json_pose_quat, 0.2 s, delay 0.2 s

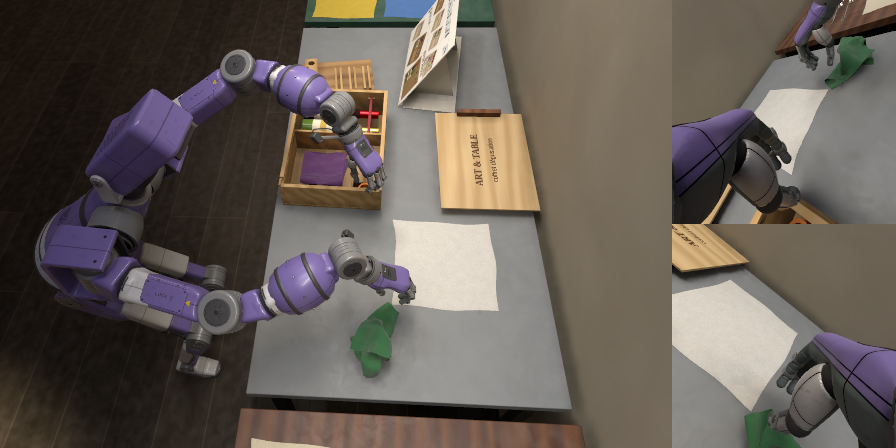R 753 -135 94, 0 0 -100, 99 11 0, 29, tips 15 25 124, 21 69 126, 4 69 125, -13 70 122. L 666 153 152, -3 3 -100, -79 61 4, 30, tips 15 -25 124, 21 -69 125, 4 -69 125, -12 -70 122. Base. Camera 714 -688 1202, -9 56 -83, 100 9 -4
{"right": {"position": [0.753, -0.135, 0.094], "rotation": [0.001, 0.668, 0.744, 0.000], "gripper": 0.029, "thumb": [0.015, 0.025, 0.124], "index": [0.021, 0.069, 0.126], "middle": [0.004, 0.069, 0.125], "ring": [-0.013, 0.070, 0.122]}, "left": {"position": [0.666, 0.153, 0.152], "rotation": [0.009, 0.441, -0.897, -0.019], "gripper": 0.030, "thumb": [0.015, -0.025, 0.124], "index": [0.021, -0.069, 0.125], "middle": [0.004, -0.069, 0.125], "ring": [-0.012, -0.070, 0.122]}, "base": [0.000, 0.000, 0.000]}

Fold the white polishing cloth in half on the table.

{"right": {"position": [0.770, -0.117, 0.079], "rotation": [0.005, 0.670, 0.742, 0.008], "gripper": 0.030, "thumb": [0.015, 0.024, 0.124]}, "left": {"position": [0.716, 0.134, 0.131], "rotation": [0.000, 0.545, -0.838, -0.008], "gripper": 0.029, "index": [0.021, -0.068, 0.125]}}
